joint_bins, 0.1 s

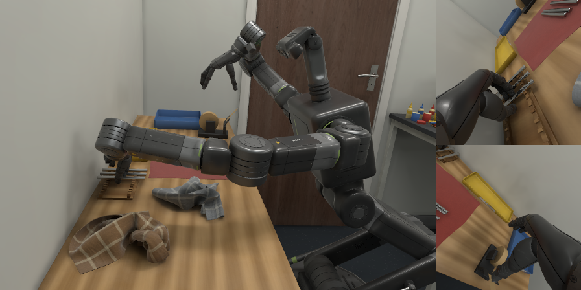R joints 150 54 -78 123 -82 109 -117, 413 -225 1024, 0 -18 -98, 100 0 0, 96, tips 15 -12 123, 21 106 124, 4 106 125, -13 107 122, -28 104 102. L joints 109 29 -83 42 135 -76 -87, 714 165 825, 20 -26 -94, 6 97 -25, 15, tips 14 -32 125, 24 -62 126, 6 -62 125, -10 -40 66, -21 -39 60. Torso joints 98. Base. Camera 539 1079 1231, -10 -94 -32, -100 8 6

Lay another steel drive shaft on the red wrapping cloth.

128 128 128 128 128 128 128 255 128 128 128 128 128 128 128 128 128 128 128 128 128 128 128 128 128 128 128 128 128 128 40 128 128 128 128 128 128 128 128 128 128 128 128 128 128 128 128 128 128 128
